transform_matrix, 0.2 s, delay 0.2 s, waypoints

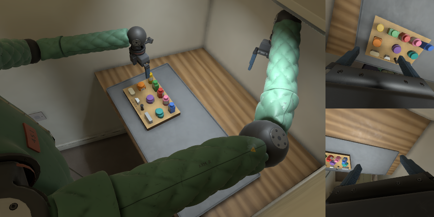R 974 -126 367, -24 -13 -96, 35 -93 3, 110. L 674 354 187, 1 0 -100, -1 -100 0, 110. Camera 233 -410 1085, 34 46 -82, 79 -61 -1
right matrix: 0.904 0.354 -0.239 0.974 0.333 -0.934 -0.126 -0.126 -0.268 0.034 -0.963 0.367; gripper: 0.110
left matrix: 1.000 -0.013 0.010 0.674 -0.013 -1.000 0.000 0.354 0.010 0.000 -1.000 0.187; gripper: 0.110

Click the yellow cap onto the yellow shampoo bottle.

right matrix: 0.903 0.359 -0.235 0.974 0.338 -0.933 -0.124 -0.126 -0.264 0.032 -0.964 0.367
left matrix: 1.000 -0.013 -0.002 0.638 -0.013 -1.000 -0.004 0.347 -0.002 0.004 -1.000 0.191
